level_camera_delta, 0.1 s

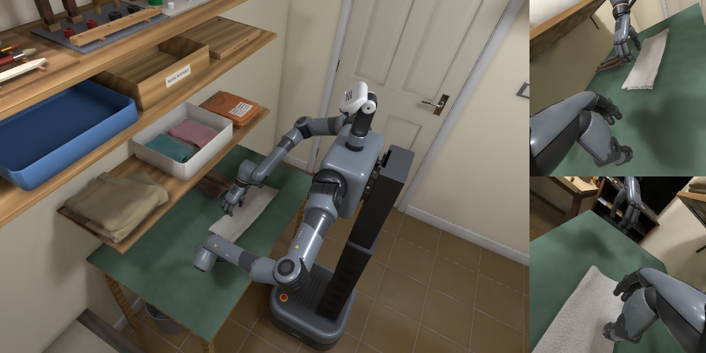R -60 1272 1032, 3 100 4, -68 5 -73, 51, tips 17 13 124, 27 81 125, 6 81 124, -16 81 121. L -154 1246 724, 1 100 0, 28 0 -96, 50, tips 17 -13 124, 27 -80 125, 6 -80 125, -16 -80 121. Base. Camera 1365, 5 71 70, 100 -7 0

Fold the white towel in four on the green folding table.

R482513475501489499501t500500500i500500500m500499500r500500500 L500500500500500500499t500500500i500500500r500501500 B500500500
